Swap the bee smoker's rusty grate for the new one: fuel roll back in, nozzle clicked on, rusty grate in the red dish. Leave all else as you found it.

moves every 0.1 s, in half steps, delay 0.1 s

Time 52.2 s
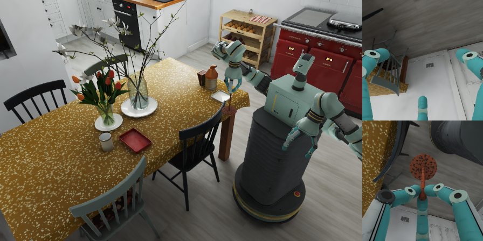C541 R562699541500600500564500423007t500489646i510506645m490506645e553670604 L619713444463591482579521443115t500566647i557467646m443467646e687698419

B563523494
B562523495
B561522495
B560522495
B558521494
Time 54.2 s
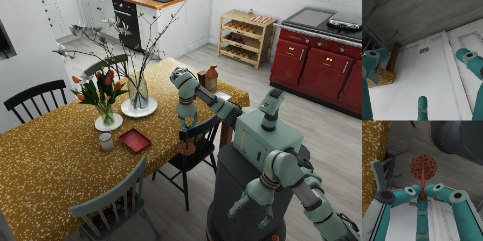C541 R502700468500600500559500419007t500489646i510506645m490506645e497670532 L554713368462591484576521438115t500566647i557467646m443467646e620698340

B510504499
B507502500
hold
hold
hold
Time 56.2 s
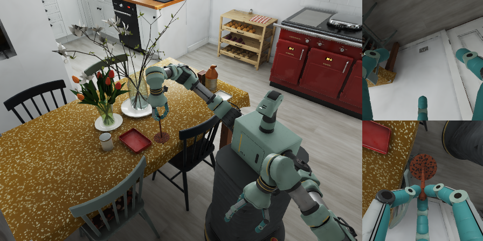C541 R465707502500600500559499419007t500489646i510506645m490506645e499678557 L552713367462591484576521438115t500566647i557467646m443467646e617698338

R407522594
R408526593
R412534590
R417544586
R423556581
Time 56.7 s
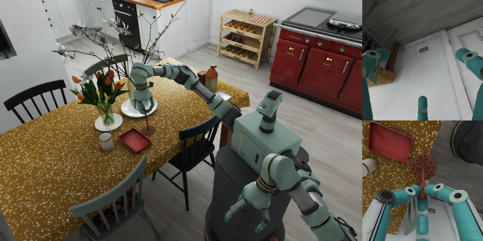C541 R445715522500600500559499419007t500489646i510506645m490506645e498682560 L552713367462591484576521438115t500566647i557467646m443467646e617698337

R429564575
R437574566
R442578560
R449584552
R454586549
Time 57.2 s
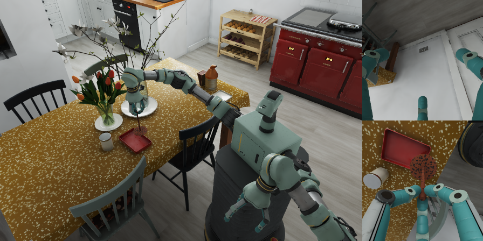C541 R430731537500600500559500419007t500489646i510506645m490506645e494691561 L552713367462591484576521438115t500566647i557467646m443467646e617698338

R458588546
R461584541
R468568534
R479548525
R490524512
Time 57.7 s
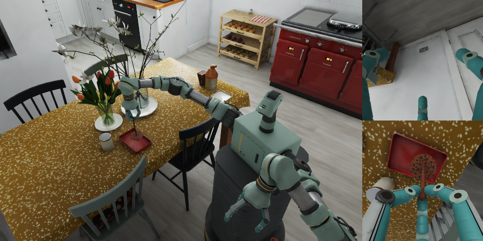C541 R422748545500600500559500419007t500489646i510506645m490506645e490701561 L551713367462591484576521438115t500566647i557467646m443467646e617698338

hold
hold
hold
Rt499511494i489493493m512494493
hold
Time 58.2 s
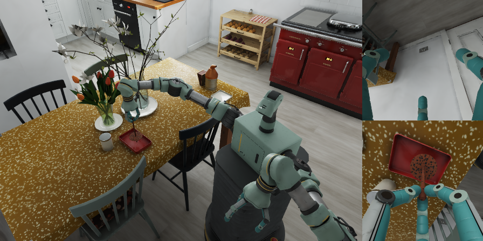C541 R421750546500600500559500419007t500489646i510506645m490506645e489701561 L552713367462591484576521438115t500566647i557467646m443467646e617698338

R504494498
hold
Rt499511494i488492493m512493493
Rt499511494
Rt499511494
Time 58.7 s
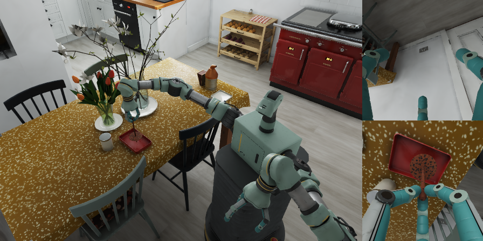C541 R421750546500600500559500419007t500489646i510506645m490506645e489701561 L552713367462591484576521438115t500566647i557467646m443467646e617698338

Rt499511494
Rt499511494
R506500499
R506510499499500502500
R507524500
R506538502
R504542501
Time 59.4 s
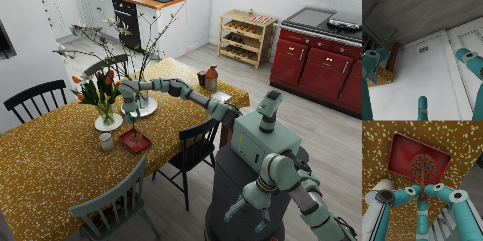C541 R421753546499600500559500419007t500489646i510506645m490506645e490704563 L552713367462591484576521438115t500566647i557467646m443467646e617698338

R504540501
R503530499
R503522499
R503512499
hold
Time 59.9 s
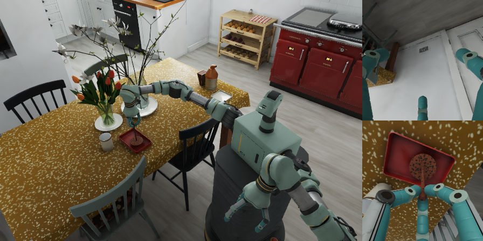C541 R421761546499600499559500419007t500489646i511506645m490506645e490707565 L552713367462591484576521438115t500566647i557467646m443467646e617698338

hold
hold
Rt500506497i493496496m506496496
Rt500501500i499500500m501500500
R503494499t500498500i501501500m499501500
R503492499t500497500i503501500m498501500
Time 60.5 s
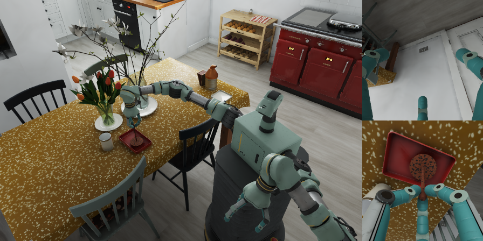C541 R421761546499600499559500419010t500487646i511507646m489507646e490707565 L552713367462591484576521438115t500566647i557467646m443467646e617698338

R503480499t500496500i503501500m497502500
R503464499t500492500i507504500m493504500
R504438501t500484501i514508501m486508501
R508418498t500484501i514508501m486508501
R525404495t500489500
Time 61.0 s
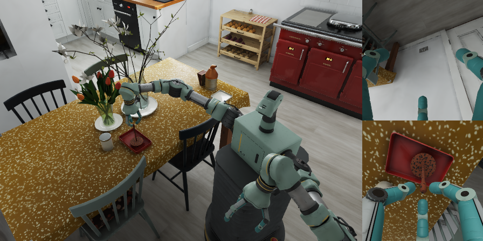C541 R421753546499600499559500419039t500472647i524513646m477514647e490703563 L552713367462591484576521438115t500566647i557467646m443467646e617698338

R547404490i505503500
R573416488
R588432486
R578450487m499500500
R559466491
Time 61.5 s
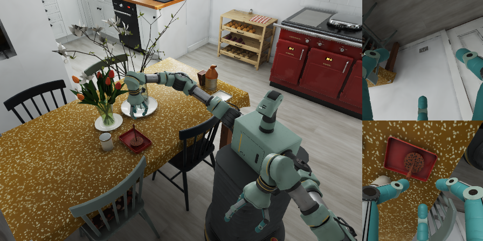C541 R435736543499600499559500419049t500467646i528516646m472516647e498697571 L552712367462591484576521438115t500566647i557467646m443467646e617698338

R532480495
hold
hold
hold
hold
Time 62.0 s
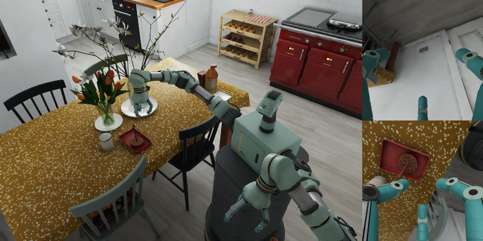C541 R439734543499600500559500419050t500467646i529516646m471516647e500696573 L552713367462591484576521438115t500566647i557467646m443467646e617698338

hold
hold
hold
hold
hold
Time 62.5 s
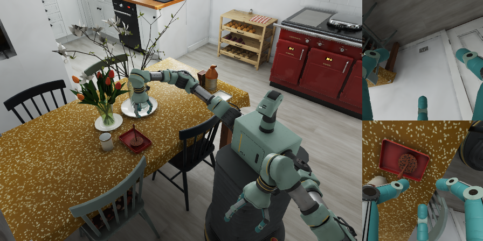C541 R439734543499600499559500419050t500467646i529516646m471516647e500696573 L552713367462591484576521438115t500566647i557467646m443467646e617698338

hold
hold
hold
hold
hold
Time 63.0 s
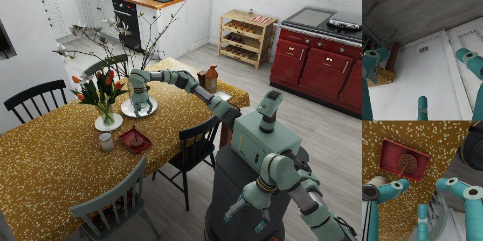C541 R439734543499600499559500419050t500467646i529516646m471516647e500696573 L552713367462591484576521438115t500566647i557467646m443467646e617698338

done
